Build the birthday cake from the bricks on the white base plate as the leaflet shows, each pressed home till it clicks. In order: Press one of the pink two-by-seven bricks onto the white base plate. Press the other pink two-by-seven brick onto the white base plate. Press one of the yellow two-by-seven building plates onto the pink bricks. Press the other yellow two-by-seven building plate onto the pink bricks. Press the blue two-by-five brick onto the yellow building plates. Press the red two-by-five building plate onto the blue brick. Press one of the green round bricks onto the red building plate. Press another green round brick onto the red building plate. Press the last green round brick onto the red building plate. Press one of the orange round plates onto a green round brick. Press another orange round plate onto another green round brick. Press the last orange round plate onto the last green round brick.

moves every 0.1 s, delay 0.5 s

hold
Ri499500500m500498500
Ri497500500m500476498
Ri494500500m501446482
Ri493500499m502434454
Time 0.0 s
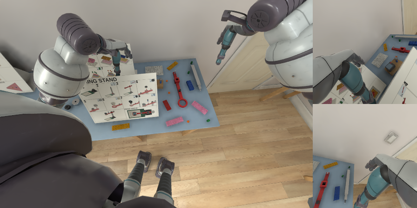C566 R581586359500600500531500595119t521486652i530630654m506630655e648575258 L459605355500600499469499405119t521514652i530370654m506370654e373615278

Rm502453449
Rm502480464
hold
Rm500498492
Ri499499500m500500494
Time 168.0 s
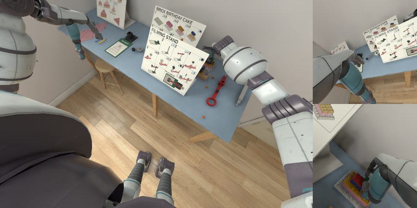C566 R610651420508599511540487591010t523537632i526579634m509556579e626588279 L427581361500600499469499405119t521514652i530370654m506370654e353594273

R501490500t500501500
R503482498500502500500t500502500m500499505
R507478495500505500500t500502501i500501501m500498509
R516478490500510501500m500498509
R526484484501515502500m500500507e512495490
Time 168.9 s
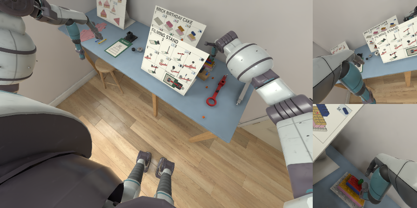C566 R613642418508599510546487588010t524536633i526580635m509554587e629586277 L427581361500600499469499405119t521514652i530370654m506370654e353594273

R532498480500520501500e505501492
R533499480501520501500e505501493
R533500480501520501500e504501494
R533501480500520501500e503501495
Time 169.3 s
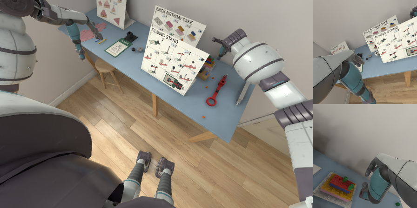C566 R627638410507599510568488572010t524536633i526580635m509554592e634585272 L427581361500600500469499405119t521514652i530370654m506370654e353594273

R533500480500520501500e503500496
R533501480500520501500e503500496
R532502480501519501500e502500496
R533503480501519501500
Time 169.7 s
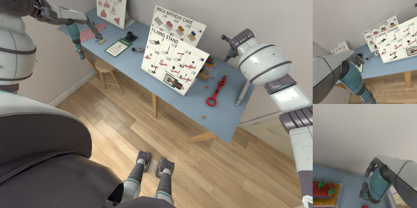C566 R641638401507599510586489549010t524536633i526580635m509554593e636586268 L427581361500600499469499405119t521514652i530370654m506370654e353594273

R533503479500520501500
R532505479500520501500
R532507480500520501500
R533510480501520501500e499500502
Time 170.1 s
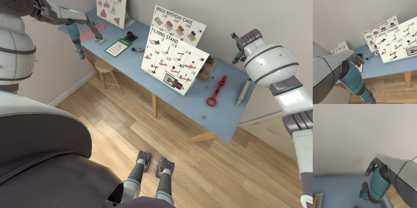C566 R654638393507599509597491523010t524536633i526580635m509554593e638586266 L427581361500600499469499405119t521514652i530370654m506370654e353594273

R532514480501519501500e499500503
R532518481501519501500e497501504
R528527483500517501500
R522532486500513500500
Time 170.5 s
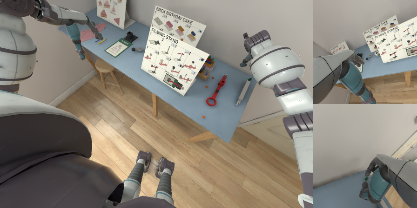C566 R666639385508599508600493498010t524536633i526580635m509554593e638587265 L427581361500600499469499405119t521514652i530370654m506370654e353594273

R513531491500508500500
R505523497
R500512500
hold
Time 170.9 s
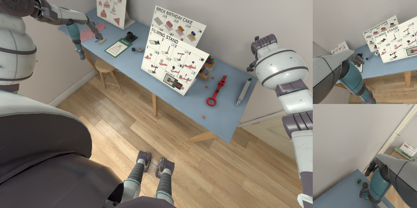C566 R681647376507599507595496468010t524536633i526580635m509554593e636588267 L427581361500600500469499405119t521514652i530370654m506370654e353594273

hold
hold
R503504504
R505508508
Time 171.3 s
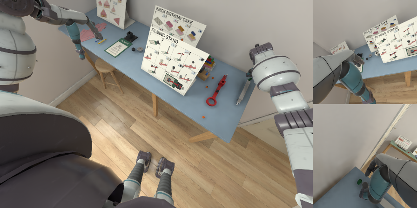C566 R684657374507600507592496461010t524536633i526580635m509554593e633590268 L427581361500600499469499405119t521514652i530370654m506370654e353594273

R503510507
R501510503
R501510500
R500510499
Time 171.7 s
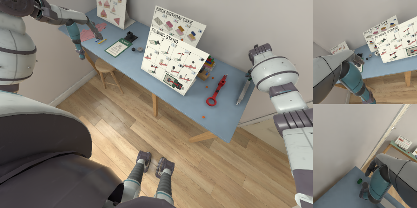C566 R685658375507600507592496461010t524536633i526580635m509554593e633590269 L427581361500600499469499405119t521514652i530370654m506370654e353594273

R499510499
R499510500
R500508501
R500507500
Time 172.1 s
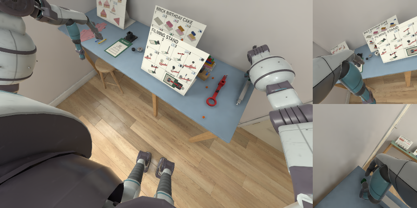C566 R686662376507600507592496461010t524536633i526580635m509554593e630591272 L427581361500600499469499405119t521514652i530370654m506370654e353594273

hold
hold
R501500500
hold
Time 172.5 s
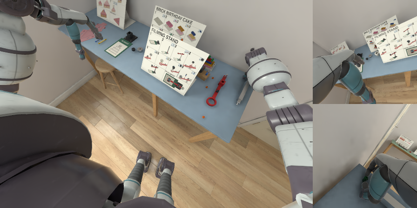C566 R686666376507600507592496461010t524536633i526580635m509554593e629592273 L427581361500600499469499405119t521514652i530370654m506370654e353594273

hold
R500501500
R500502500
hold
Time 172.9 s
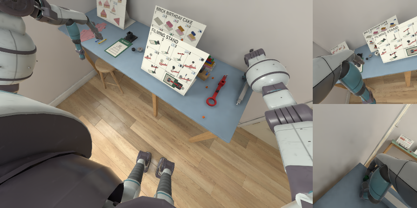C566 R686667376507600507592496461010t524536633i526580635m509554593e628592273 L427581361500600499469499405119t521514652i530370654m506370654e353594273

R500502500
Rt500499501
hold
hold
R501497499
R502493499
R502493500
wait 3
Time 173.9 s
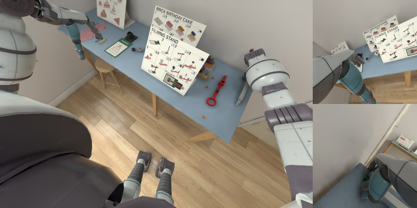C566 R686667376507600507592496461010t524536633i526580635m509554593e628592273 L427581361500600499469499405119t521514652i530370654m506370654e353594273

R500500500t500502500i500498500
Rt500505500i500495500
hold
Ri501495500
Rt500502500i501495500
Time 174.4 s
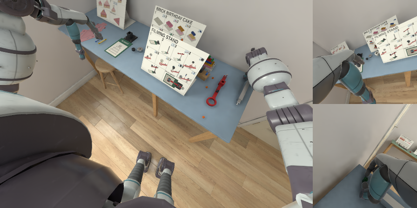C566 R686665376507600507592496461011t524536634i526580635m509554593e629592273 L427581361500600499469499405119t521514652i530370654m506370654e353594273

Rt500503500i501495500
Rt500500499i500499499
Rt501503497i501496497m500500497
Rt501507496i501493496m500499496
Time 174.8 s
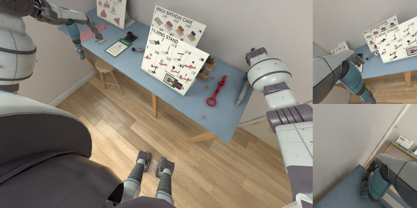C566 R686665376507600507592496461004t524540634i527575635m509554593e629592273 L427581361500600499469499405119t521514652i530370654m506370654e353594273

Rt501508496m500500496
Rt501509497i501492497m500500496
Rm500500496
Rm500500496
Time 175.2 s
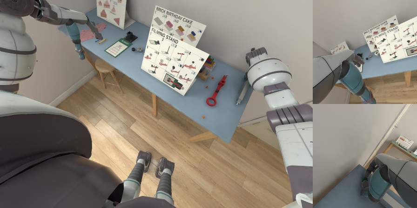C566 R686665376507600507592496461002t524540633i527573635m509554592e629592272 L427581361500600499469499405119t521514652i530370654m506370654e353594273

Rm500500496
Rm500500496
R500499500
R500495500m500501497
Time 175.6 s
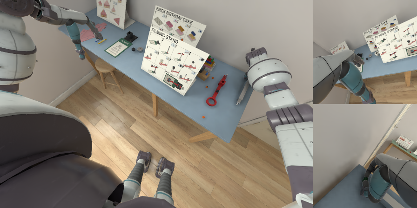C566 R686665376507600507592496461001t524542632i527572635m509554587e629592272 L427581361500600499469499405119t521514652i530370654m506370654e353594273

R500490500
R500482500e508493496
R498475501500499500500m500501499e511491495
R491466505499495500500e512490493
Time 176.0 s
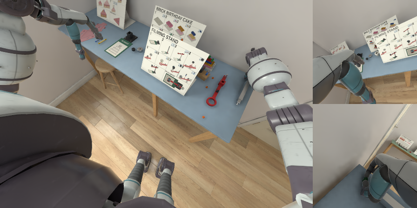C566 R686665376507600507592496461001t524542633i527572635m509554582e629592272 L427581361500600499469499405119t521514652i530370654m506370654e353594273

R482462510499490500500e512491492
R474465515499486501500
R469473517498483501500
R465482519498481501500
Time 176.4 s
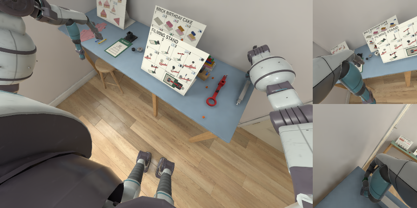C566 R686658376508599507592496462001t524542633i527572635m509555579e632589271 L427581361500600499469499405119t521514652i530370654m506370654e353594273

R465486520499480501500
R466490519499481501500
R467492518500481501500e503497499
R466494519500481501500
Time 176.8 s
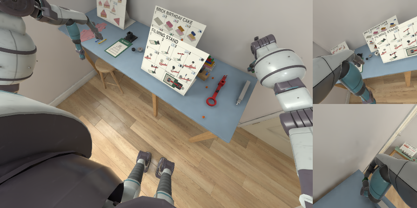C566 R676644382506600507598495480001t524542633i527572635m509556579e636587268 L427581361500600499469499405119t521514652i530370654m506370654e353594273

R466496518500481502500
R465499518500481502500
R466500518500481501500
R466500519500481501500e498499504
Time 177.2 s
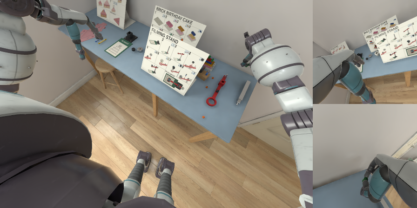C566 R662639390504600507600495508001t524542633i527572635m509556579e637586267 L427581361500600499469499405119t521514652i530370654m506370654e353594273

R466500519500481501500e498498504
R466500519501481501500e497499505
R466501519501480501500
R467500519501480501500
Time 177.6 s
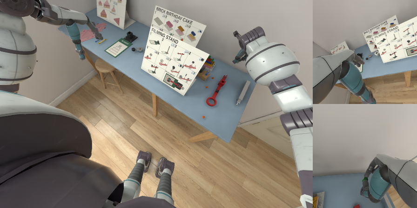C566 R647638397501600507594496535001t524542633i527572635m509556579e636587268 L427581361500600499469499405119t521514652i530370654m506370654e353594273

R466500518501481501500
R466500518501481501500
R466501519501481501500e494498509
R467501519501481501500e494497510
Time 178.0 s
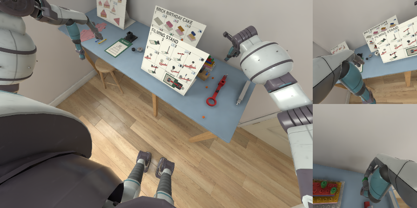C566 R633638405499600507580497560001t524542633i527572635m509556579e634586271 L427581361500600499469499405119t521514652i530370654m506370654e353594273

R467501518501481501500e492498511
R468502517501482502500e491499510
R472504516502484502500e490500510
R480509512502489501500e492502507
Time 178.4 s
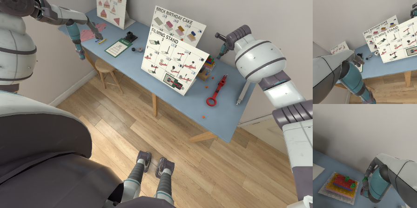C566 R618638413497600507561497579001t524542633i527572635m509556579e631586275 L427581361500600499469499405119t521514652i530370654m506370654e353594273

R487511507501493501500e493504504
R495508503e497503501
hold
hold
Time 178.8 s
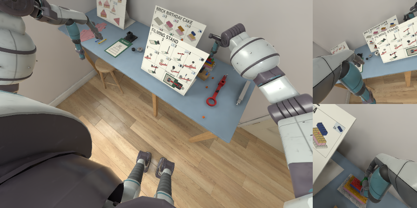C566 R605639420494600507538496592001t524542633i527572635m509556579e627585279 L427581361500600499469499405119t521514652i530370654m506370654e353594273

hold
R500504499501500500500
R501507499
R501510500
